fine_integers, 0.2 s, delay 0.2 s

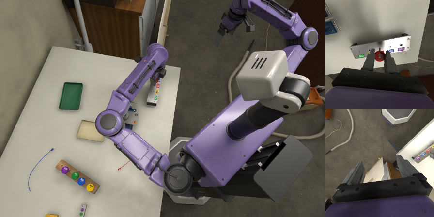R 367 -337 268, 0 0 -100, 0 100 0, 94. L 470 -19 89, 0 0 -100, 32 -95 0, 29. Base. Camera 110 334 949, 24 -30 -92, -66 -75 7
36719,-33700,26840,-13,-31412,2,9400,47014,-1858,8936,30990,5015,-72,2875,0,0,0

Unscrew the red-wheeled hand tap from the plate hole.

36652,-33658,26874,-9,-31420,0,9400,46993,-1789,9229,24156,20096,1,2282,-2,0,3
